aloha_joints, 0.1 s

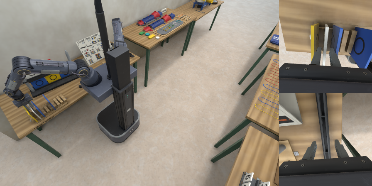R joints 34 66 -23 46 7 57 -44, 503 -595 816, 0 0 -100, -1 -100 0, 50. L joints 74 42 20 81 -32 45 -41, 295 633 858, 0 -1 -100, 0 -100 1, 22. Torso joints 588. Base. Camera -808 525 1825, 42 -49 -76, -75 -66 2
[1.288, 0.730, 0.346, 1.412, -0.560, 0.794, -0.709, 0.20, 0.591, 1.148, -0.406, 0.795, 0.124, 0.993, -0.769, 0.46, 0.588, 0.000, 0.000, 0.000]

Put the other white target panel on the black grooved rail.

[1.284, 0.755, 0.334, 1.411, -0.571, 0.760, -0.708, 0.00, 0.591, 1.148, -0.406, 0.795, 0.124, 0.993, -0.769, 0.46, 0.588, 0.000, 0.000, 0.000]
